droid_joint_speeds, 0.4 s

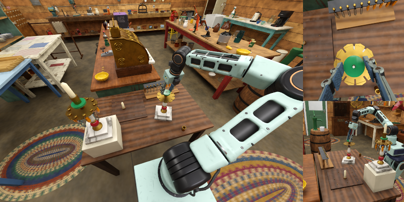R joints 85 60 99 118 -66 69 26, 475 -127 1054, 27 4 -96, 15 -99 0, 55. Torso joints 388. Base. Camera -4 114 1523, 65 -18 -74, -27 -96 0

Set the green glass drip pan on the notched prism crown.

[0.00, 0.00, -0.01, 0.01, -0.01, -0.01, 0.00, 0.50, 0.000, 0.000, 0.000, 0.000]
